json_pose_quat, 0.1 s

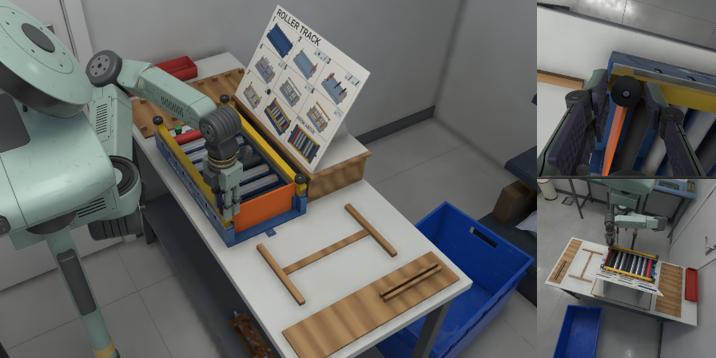R 477 -28 129, 0 0 -100, -23 97 0, 35. Base. Camera 86 -857 1076, 38 62 -68, 86 -52 1
{"arm": {"position": [0.477, -0.028, 0.129], "rotation": [0.001, 0.118, -0.993, -0.001], "gripper": 0.035}, "base": [0.000, 0.000, 0.000]}

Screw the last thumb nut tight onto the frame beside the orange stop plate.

{"arm": {"rotation": [0.001, 0.342, -0.940, 0.000]}}
